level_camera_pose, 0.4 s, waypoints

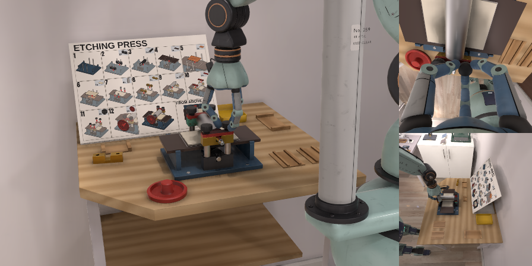R 59 358 979, 0 100 0, 99 0 -10, 23, tips 0 -20 146, 16 10 146, -17 9 146. Base. Camera 482, -1 36 93, 100 2 0
R515590495500600500599500490023t500500500i500500500m500500500 B500500500

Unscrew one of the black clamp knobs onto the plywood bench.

R515590495500600500565500576007t500508496i487492493m513494494
